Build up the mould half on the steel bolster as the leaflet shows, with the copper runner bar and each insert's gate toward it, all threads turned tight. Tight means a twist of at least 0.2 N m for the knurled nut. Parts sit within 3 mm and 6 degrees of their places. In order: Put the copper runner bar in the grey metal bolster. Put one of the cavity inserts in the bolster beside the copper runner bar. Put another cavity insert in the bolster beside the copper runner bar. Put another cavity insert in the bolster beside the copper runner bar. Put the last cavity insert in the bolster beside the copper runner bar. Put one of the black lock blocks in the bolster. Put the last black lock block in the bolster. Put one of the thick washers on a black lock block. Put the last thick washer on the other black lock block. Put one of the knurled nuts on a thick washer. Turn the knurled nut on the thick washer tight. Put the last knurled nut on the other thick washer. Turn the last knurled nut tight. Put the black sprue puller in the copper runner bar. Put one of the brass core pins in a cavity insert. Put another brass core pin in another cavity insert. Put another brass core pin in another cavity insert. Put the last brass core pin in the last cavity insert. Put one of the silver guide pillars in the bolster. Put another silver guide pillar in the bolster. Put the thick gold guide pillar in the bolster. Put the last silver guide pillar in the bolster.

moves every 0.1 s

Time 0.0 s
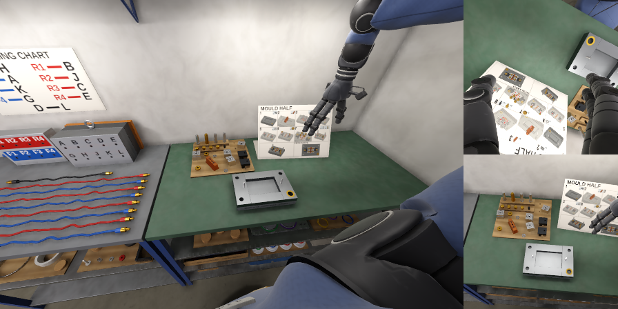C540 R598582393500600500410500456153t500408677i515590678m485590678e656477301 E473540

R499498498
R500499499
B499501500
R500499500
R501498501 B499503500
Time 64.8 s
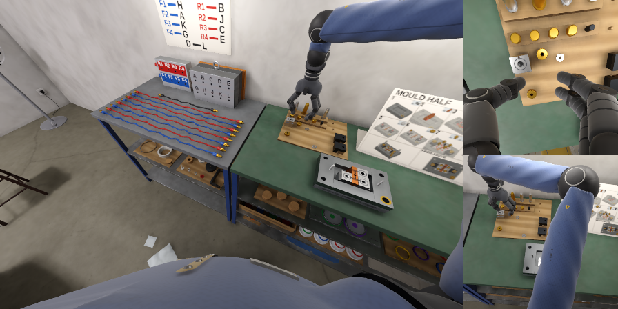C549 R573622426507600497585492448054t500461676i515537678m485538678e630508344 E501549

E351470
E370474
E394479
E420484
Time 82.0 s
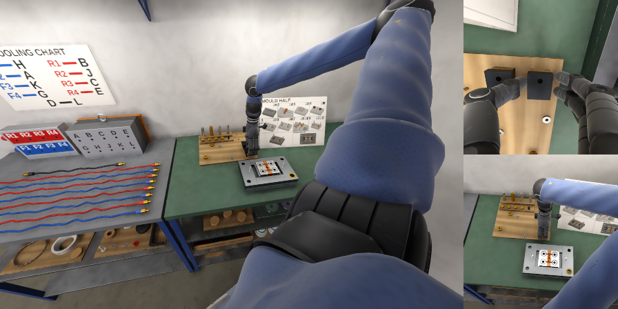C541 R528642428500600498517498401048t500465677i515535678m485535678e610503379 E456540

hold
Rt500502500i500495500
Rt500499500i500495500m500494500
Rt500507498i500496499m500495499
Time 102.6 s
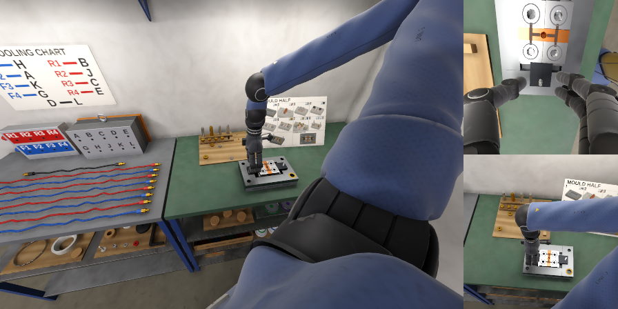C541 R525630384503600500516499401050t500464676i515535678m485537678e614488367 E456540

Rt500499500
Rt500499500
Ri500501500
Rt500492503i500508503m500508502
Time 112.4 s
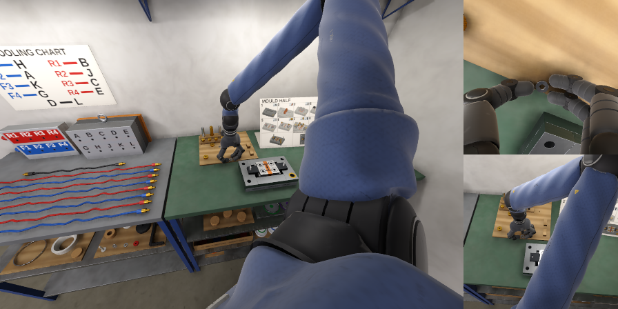C541 R500651415500600500585500553017t500480659i515520660m485520660e571485387 E456540

Rt500503498i500498499m500498499
Rt500507496i500495497m500495497
Rt500507496m500495497
R500500498t500507497i500495498
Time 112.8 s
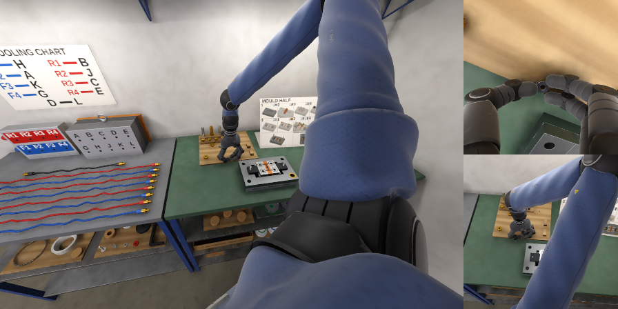C541 R500651415500600500585500553011t500484657i515517658m485517658e571485387 E456540

R500494498
R500488498t500507497i500493498m500493498
R500482498t500508496i500492497m500492497
R500480498t500509496m500492496
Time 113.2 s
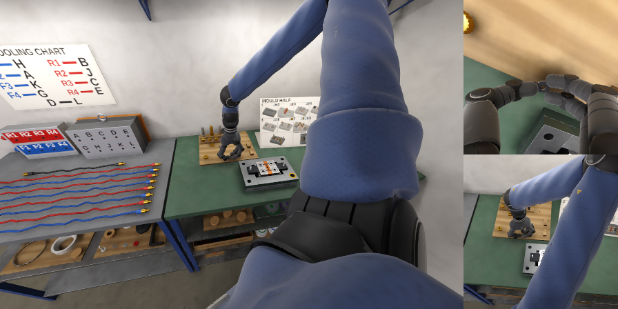C541 R500647415500600500585500553010t500484657i515517660m485517660e572482385 E456540

R500486498
Rt500510495i500491495m500491495
hold
hold
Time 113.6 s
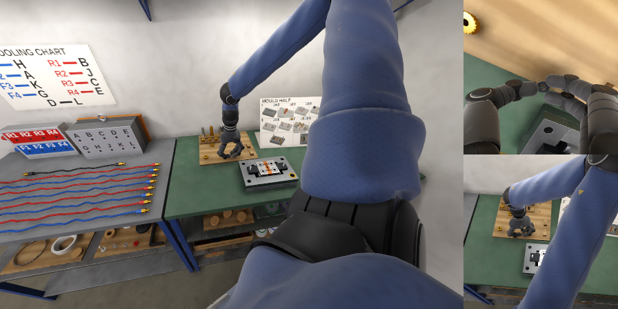C541 R500645415500600500585500553010t500485658i515517660m485517660e573481384 E456540

R501492498500506500500t500511494i500490495m500490495
R502485497500513500500
R504479493500521500500t500512493i500489494m500489494
R506477490500527499500
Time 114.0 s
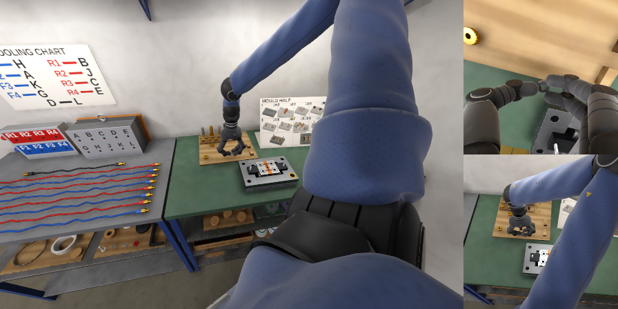C541 R501640414499600500593501537010t500485658i515517660m485517660e577479381 E456540

R510478487500530499500
R512480485500531500500t500513492i500487493m500487493
R514484482500532500500
R515486481499532499500
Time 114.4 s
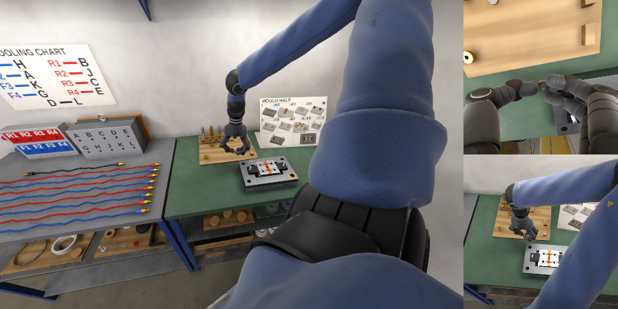C541 R506631407499600500599501486010t500485658i515517660m485517660e588479376 E456540

R515488480499532499500
R515488480500532499500t500514491i500486492m500486492
R516490480500531499500
R517492479499531499500
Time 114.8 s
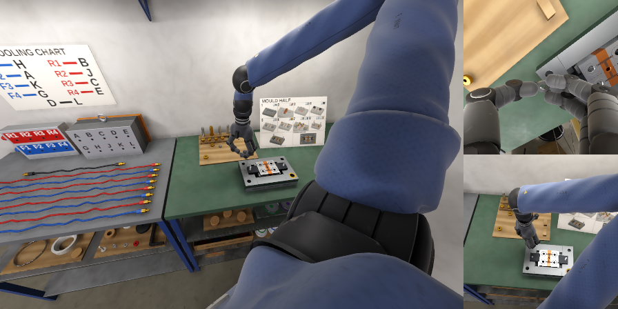C541 R513627399500600500582500442010t500485658i515517660m485517660e599480372 E456540

R517495478499532499500
R517496478500532499500
R517498478500531499500
R517500479500531500500
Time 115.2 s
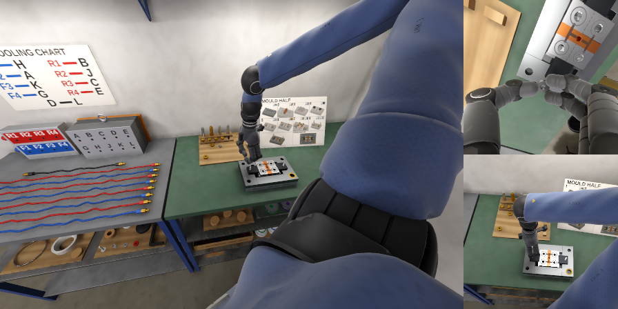C541 R520626390500600500547500412010t500485658i515517660m485517660e610483367 E456540

R515504481500529500500e520510492
R512507484499526499500
R507511489499517499500
R502514495500508499500
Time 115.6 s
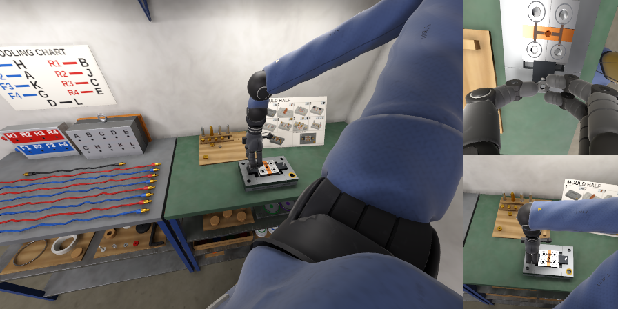C541 R525630385500600500517500401010t500485658i515517660m485517660e615487365 E456540

R501510498
hold
hold
hold
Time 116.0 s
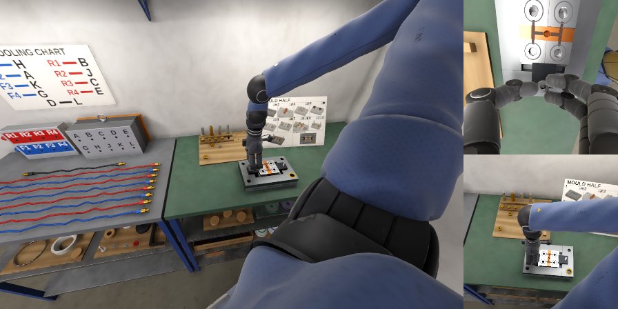C541 R525632385500600500516500401010t500485658i515517660m485517660e615488367 E456540

hold
hold
R498501499500500501500
R497503498
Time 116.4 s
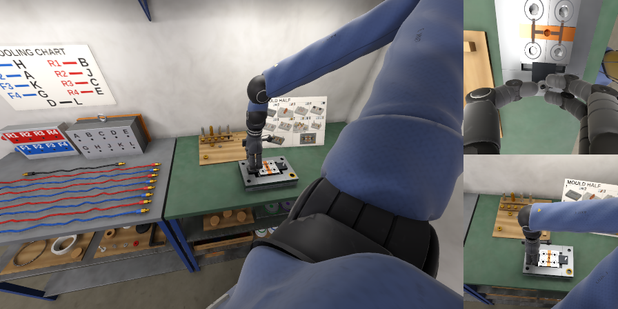C541 R525633385500600500516500401010t500485658i515517660m485517660e615488367 E456540

R497504497
R497503498
R498503498
R499502498
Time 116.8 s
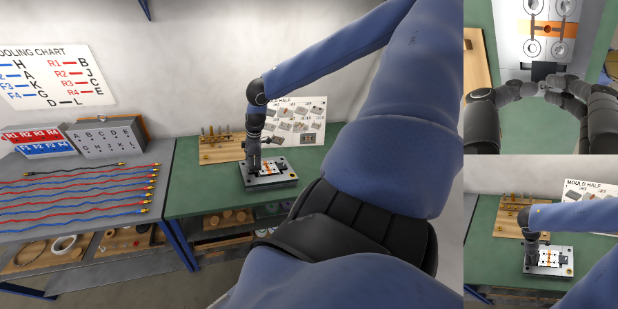C541 R524635385500600500516500401010t500485658i515517660m485517660e614490369 E456540

R500501498
hold
hold
hold
R500502499
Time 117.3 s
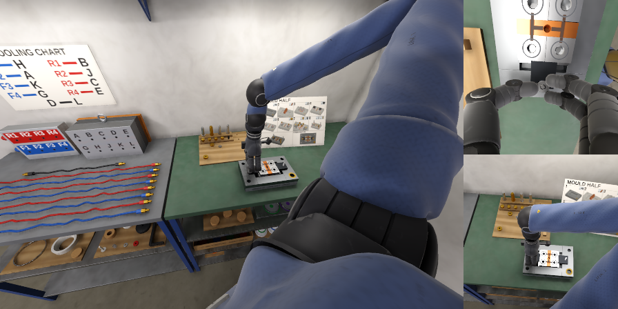C541 R524636385499600500516500401010t500485658i515517660m485517660e614490369 E456540

R500505499
R500506499
R499505499
hold
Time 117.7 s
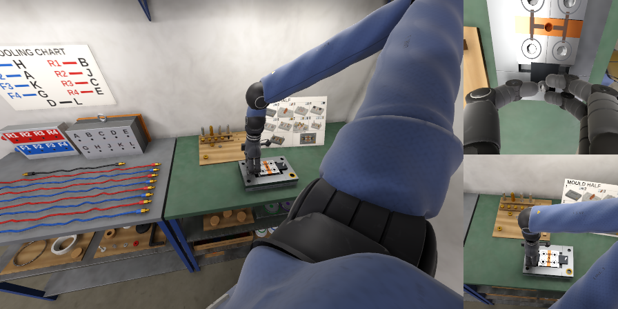C541 R524638385500600500516500401010t500485658i515517660m485517660e614492370 E456540

R500500498
hold
Rt500514492m500485491
Rt500511494i500489494m500489493
Rt500504498i500496498m500496498
Rt500499500i500501500m500501500
Rt500498500i500502500m500502500
Rt500496500i500504500m500504500
Rt500495500i500505500m500505500
Rt500493501i500507500m500506500
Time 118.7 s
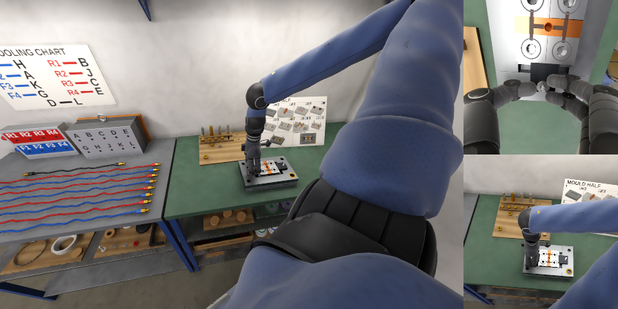C541 R524639385500600500516500401014t500482658i515519659m485519660e614492371 E456540

Rt500494501i500507501m500506501
Ri500506501m500505501
Ri500504501m500504501
hold
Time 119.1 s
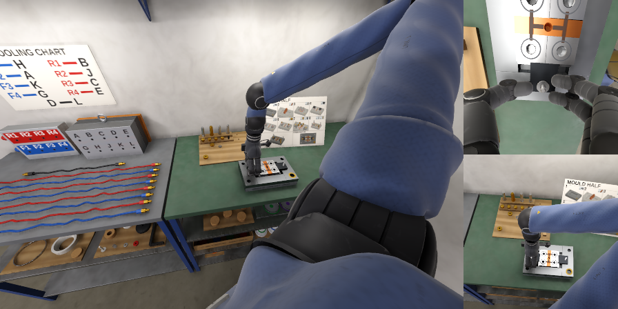C541 R524638385500600500516500401028t500476658i515526660m485525660e614492371 E456540

Rt500499501
Ri500501501
Rt500501500i500501500m500501500
Rt500504498i500497499m500497499
R500498498t500508497i500494498m500494498
R500489499t500511495i500491497m500490497
R498480501500501500500t500508496
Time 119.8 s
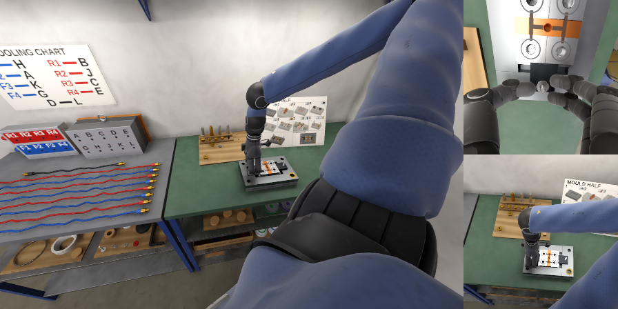C541 R524637385500600500516500401016t500482656i515522658m485520658e614492370 E456540

R493474508500505500500t500493503i500501502m500503502
R486475518500510500500t500489505i500505503m500507503
R478482531500515500500t500490504
R472490541500518499500e468492517
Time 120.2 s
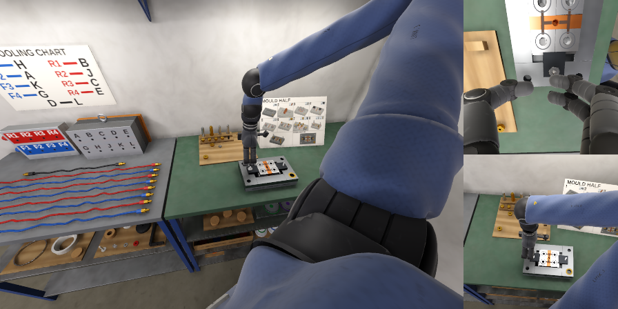C541 R518628393499600500503500400025t500476659i515523660m485523660e610486370 E456540

R470497545500519499500m500501500e463495521
R470500543500519500500t500499500e465500521
R471502543501519501500
R471503543501519501500
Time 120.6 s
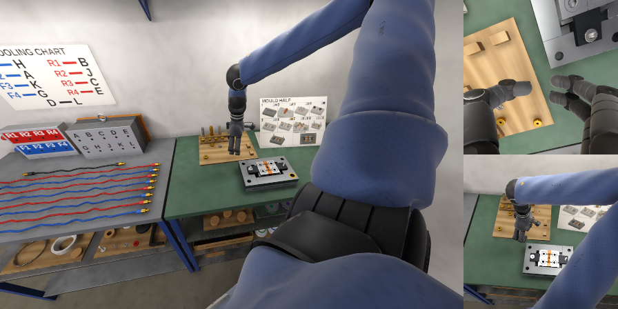C541 R506628412500600499475499403027t500475659i515524660m485524660e593484378 E456540

R471506543501519500500
R471509543501519500500
R471512543502519501500
R472514542502519501500
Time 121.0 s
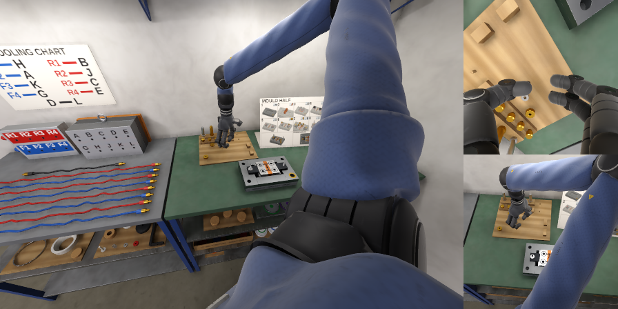C541 R494633431501600499449499414027t500474659i515524660m485524660e576487387 E456540

R474519539501518501500
R478524534501517500500
R486525522502513500500
R493521510502508501500
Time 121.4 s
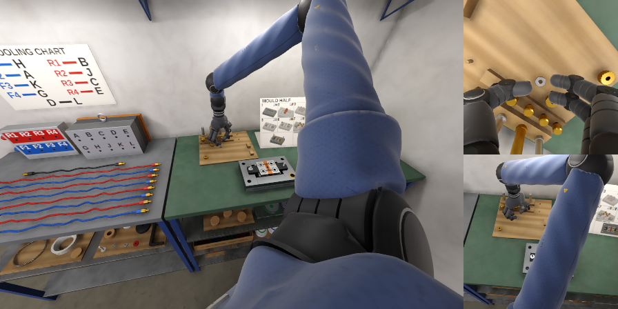C541 R485641444501600498431500428027t500474659i515524660m485524660e562495394 E456540

R499511501
hold
R500498498
hold
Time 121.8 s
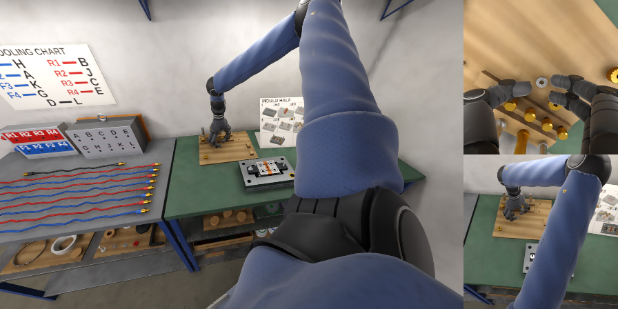C541 R484646446500600500428500431027t500474659i515524660m485524660e561497395 E456540

R500500499
R499506500
R499512500
R499513500
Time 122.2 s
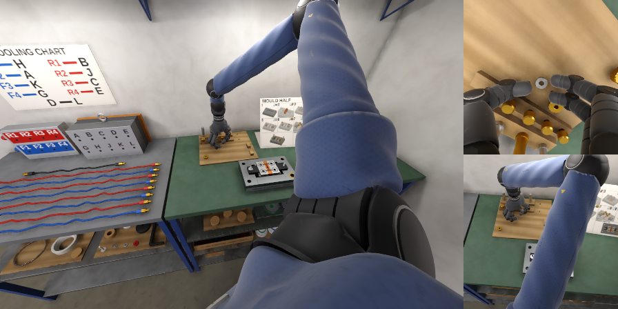C541 R484649446500600500428500431027t500474659i515524660m485524660e560498396 E456540

R500510500
hold
R501502498t500504500i500496500m500496500
Rt500511500i500489500m500489500
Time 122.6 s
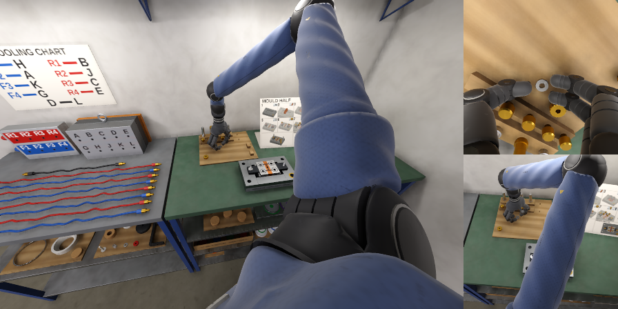C541 R483651447500600500428500431027t500474658i515524660m485524660e560500397 E456540

Rt500506498i500495499m500495499
Rt500512494i500491496m500491496
R501501498t500515491i500488493m500488493
R501494498
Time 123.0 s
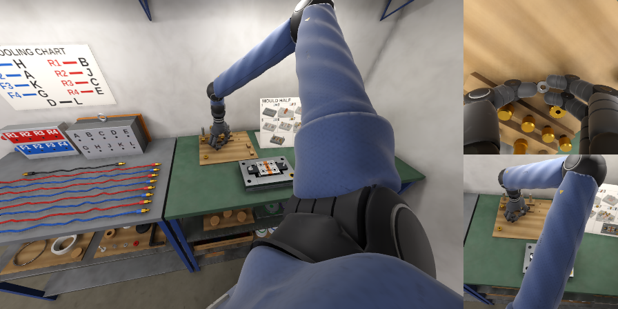C541 R484652446500600500428500431011t500483656i515517658m485516658e560500397 E456540

R501487498i500488495
R500481498i500487494m500489495
R500480498t500513492
R499486499
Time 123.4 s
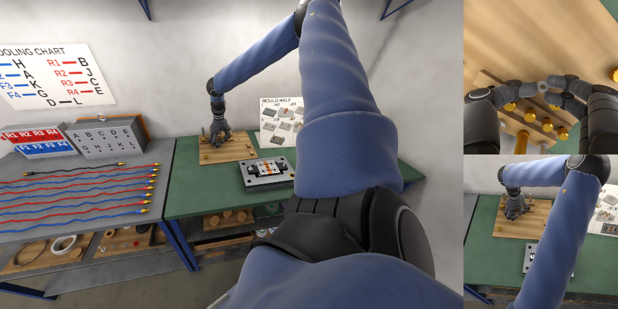C541 R484646446500600500428500431010t500484657i515517659m485516658e562497395 E456540

hold
hold
R500498499
hold
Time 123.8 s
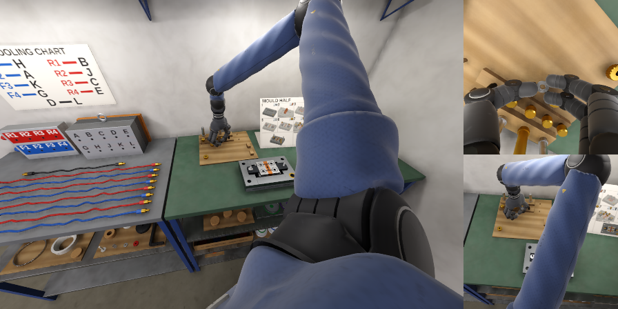C541 R484645446500600500428500431010t500484657i515517659m485516658e561496395 E456540

hold
hold
R500497498
hold
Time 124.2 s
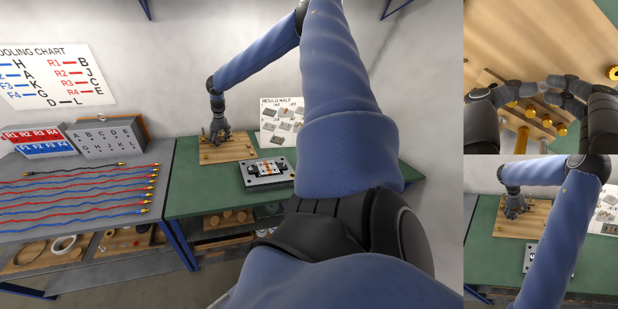C541 R484644446500600500428500431010t500484657i515517659m485516658e562496395 E456540

hold
hold
R504489496500501500500
R509480492
R521474485
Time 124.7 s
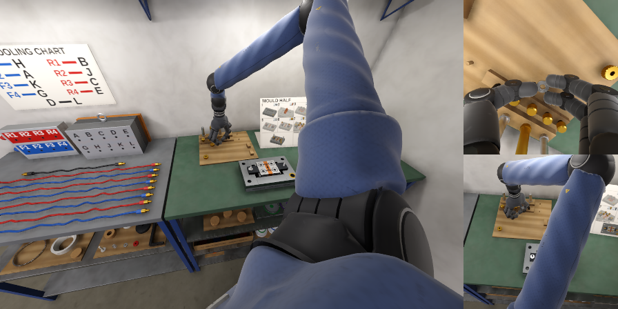C541 R485640445500600500427500431010t500484657i515517659m485516658e565494393 E456540

R533475477500501499500
R541479472
R544484470500501500500
R544488470500502500500
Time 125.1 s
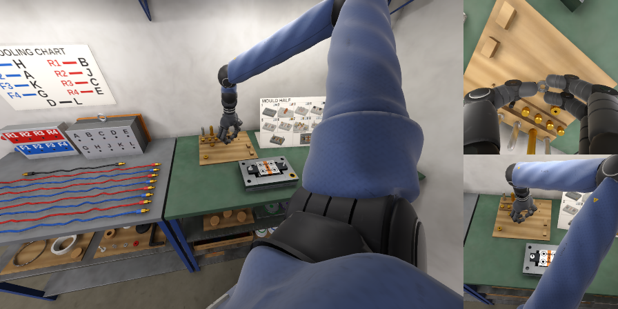C541 R499633436500600501427500432010t500484657i515517659m485516658e585491386 E456540

R543490471
R539491473499501498500
R537492474499501498500
R534493476e542518484
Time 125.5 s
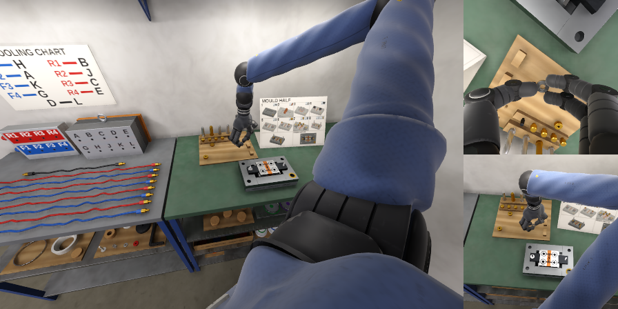C541 R518629424499600501425500434010t500484657i515517659m485516658e605494377 E456540

R532495478499501499500e542525486
R531496479e531510483
R530496479e517484478
R531496477500501499500e509466471
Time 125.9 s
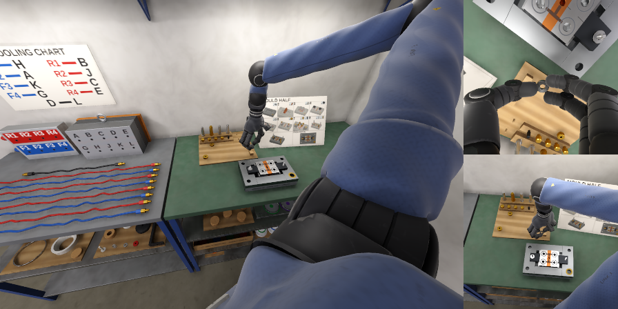C541 R530627415499600500425500434010t500484657i515517659m485516658e619497368 E456540

R535495475e505457466
R538495474500501499500e510466465
R540496474e518480466
R542499473499502500500e524489465
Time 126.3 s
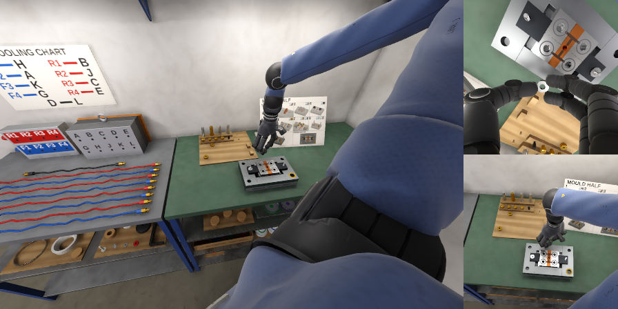C541 R546626405500600501424501435010t500484657i515517659m485516658e625482353 E456540

R544500471e524489463
R542502470e521489463
R537504473500501499500e516491469
R529508479e511497480
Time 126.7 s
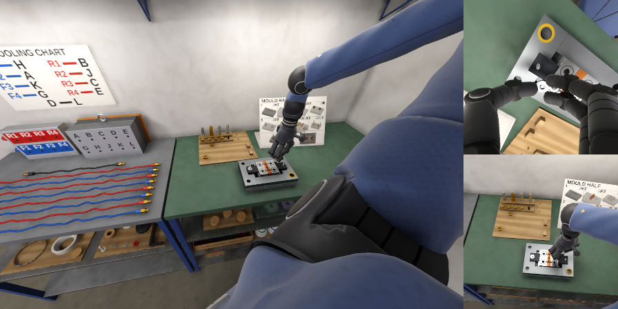C541 R564628393500600501422500437010t500484657i515517659m485516658e633477337 E456540

R516513489e507504496
R506513496e503508506
Re501505506
R499500499
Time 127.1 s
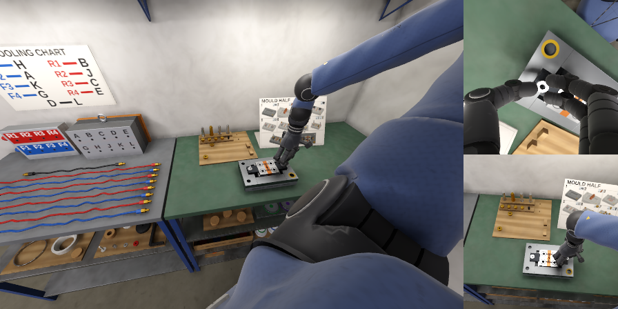C541 R568633391500600500422500437010t500484657i515517659m485516658e635478336 E456540

hold
hold
Rt500514491m500490496
hold
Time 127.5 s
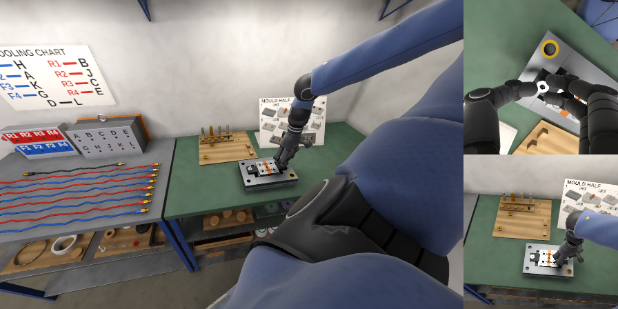C541 R568632391501600500422501437010t500484657i515517659m485516658e635478336 E456540

R499500500
hold
hold
hold
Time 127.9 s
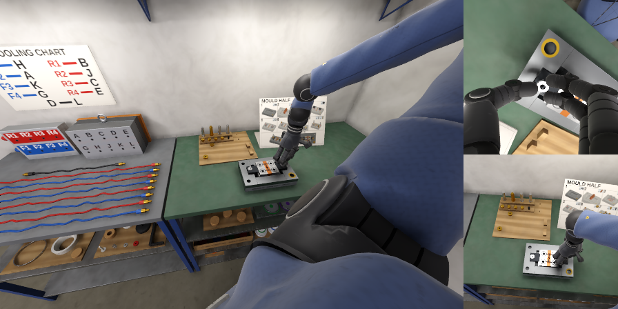C541 R568633391501600500422500437010t500484657i515517659m485516659e635479337 E456540

R499501500500500501500
R499504501
R499505501
R499504499
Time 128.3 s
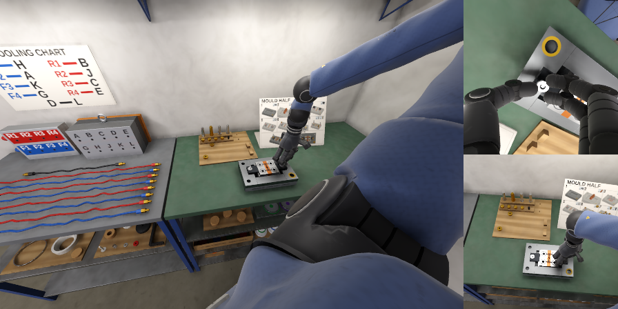C541 R567635392500600500422500437010t500484657i515517659m485516659e635480338 E456540

hold
R500499498
hold
hold
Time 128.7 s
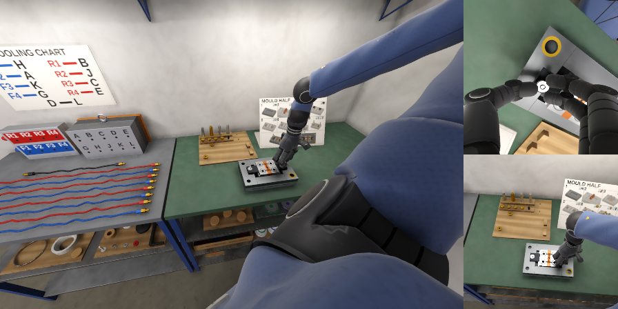C541 R568635392500600500422500437010t500484657i515517659m485516659e635481338 E456540

R499502499
R499505499
R500506498
R500505498
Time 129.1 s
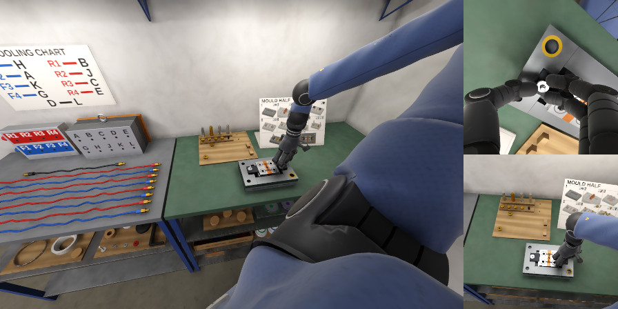C541 R567637392500600500422500437010t500484657i515517659m485516659e635482340 E456540

hold
R500500499
hold
hold
Rt500510493i500491495m500492496
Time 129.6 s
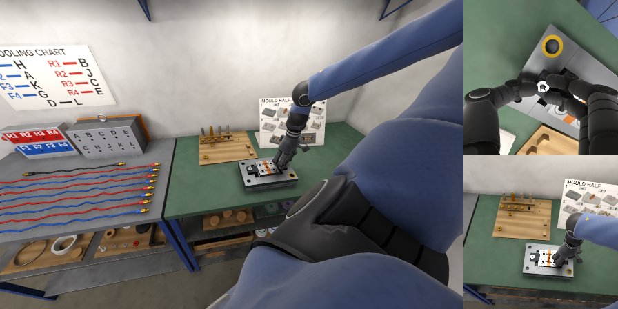C541 R567638392500600500422500437010t500484657i515517659m485516659e635483340 E456540

Rt500504498i500497499m500497499
Rt500499500i500501500m500501500
Rt500498500i500502500m500502500
Rt500496500i500504500m500504500
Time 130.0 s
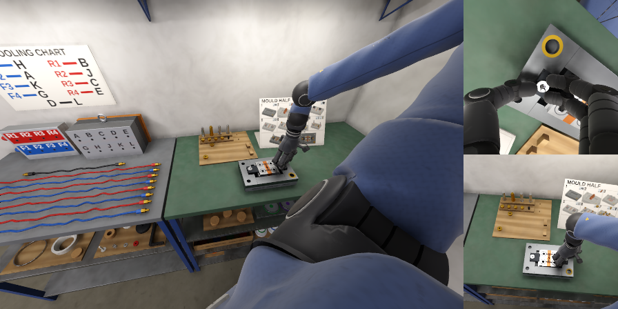C541 R567638392500600500422500437012t500483657i515518659m485517659e635483340 E456540

Rt500493500i500506500m500506500
Rt500494501i500504501
hold
Rt500498501
Ri500501500m500501501
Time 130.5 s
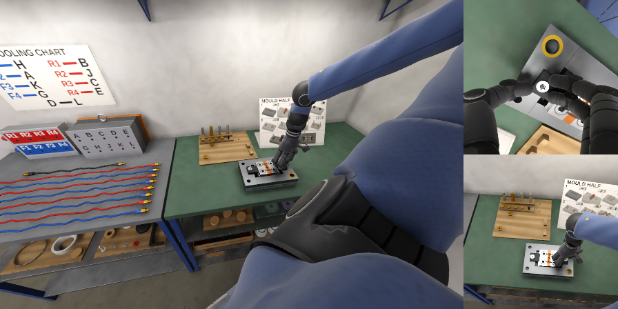C541 R567638392500600500422500437024t500476658i515523660m485522660e635483340 E456540

hold
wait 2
R500489498m500501500
R498479499
R488473501500495500500
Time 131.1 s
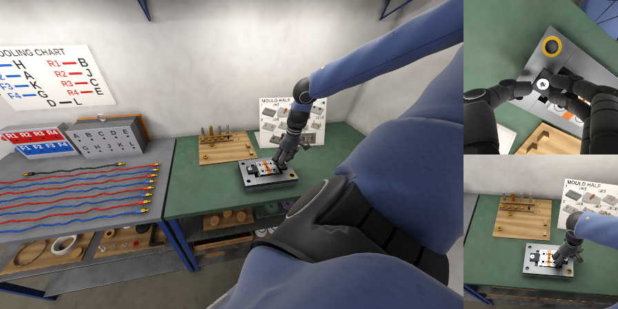C541 R567635392500600500422500437025t500476658i515523660m485523660e635480338 E456540

R476475504500489500500t500497500i500503500m500503500
R463483509500485500500e485501521
R454491512500483500500
R451496512500482500500
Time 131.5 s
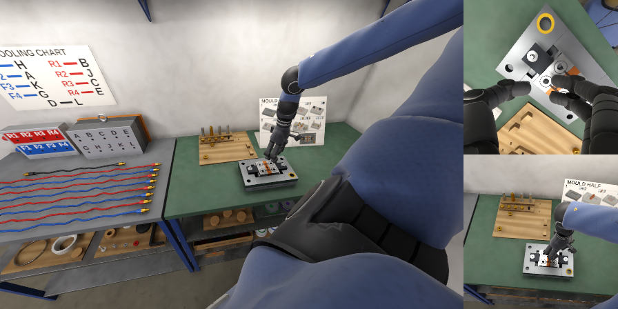C541 R553627396500600500436500423030t500473658i515526660m485525660e629479346 E456540

R452498511500482501500
R455499510500483501500e482521537
R458499509500485501500e481519534
R460500508501486500500
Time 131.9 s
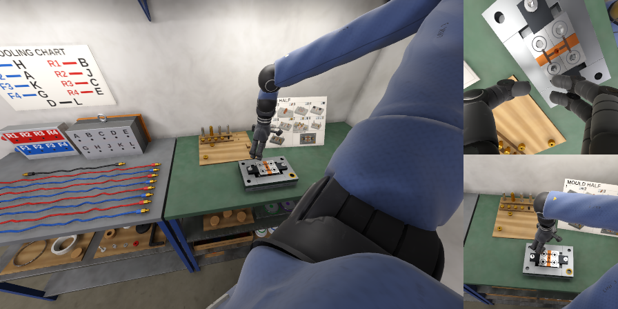C541 R536627400500600499455499411031t500473658i515526660m485526660e620486361 E456540

R461500508501486500500
R460501508500485501500
R459501509500485501500
R458502510501484501500
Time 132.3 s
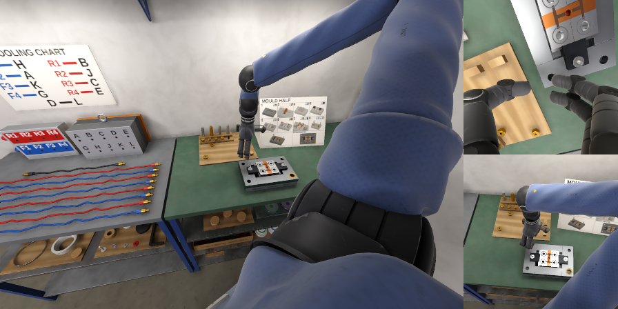C541 R517628405501600499478500402031t500473658i515526660m485526660e604485372 E456540

R456503511501483501500
R452504512500482502500e451493519
R450505512500482501500e447494519
R449506512501481501500e451502520
